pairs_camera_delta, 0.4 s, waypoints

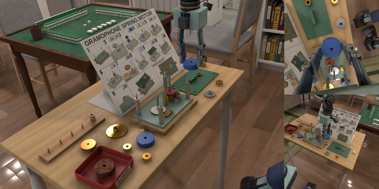R 173 -126 1018, 11 83 54, 78 26 -56, 57. Camera 611, -10 -84 -53

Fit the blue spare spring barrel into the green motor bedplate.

position x=-112 y=+58 z=-78 rotation rx=-0.3 ry=-0.1 rz=+0.2 grip=-7
